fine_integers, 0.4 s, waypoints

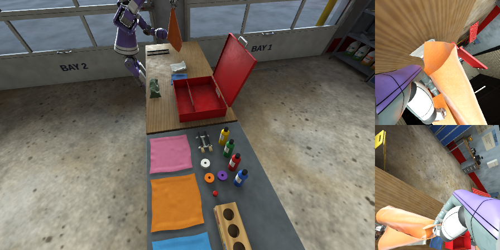R 447 -45 1307, -30 -29 -91, 89 -44 -15, 0, tips 13 42 123, 17 53 124, 7 45 62, -10 43 56. L 428 -16 1075, -1 -64 77, 1 77 64, 14, tips 15 -26 124, 15 -68 125, 6 -43 74, -10 -40 66. Base. Camera 262 -1851 1734, 10 64 -76, 98 -18 -2
44691,-4506,130737,25170,16201,-6346,0,1291,4207,12266,1683,5302,12418,674,4517,6247,-983,4282,5605,42836,-1578,107510,6978,-35,-92,1427,1476,-2619,12386,1527,-6762,12506,645,-4330,7432,-1010,-4017,6601,0,0,0

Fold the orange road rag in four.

44696,-4499,130735,25172,16198,-6347,0,1721,5671,11639,1954,3820,11790,671,4523,6245,-979,4230,5618,42778,-1722,107984,6983,-32,-88,1413,1492,-2635,12390,1508,-6747,12505,560,-4325,7441,-986,-4020,6649,2,13,1
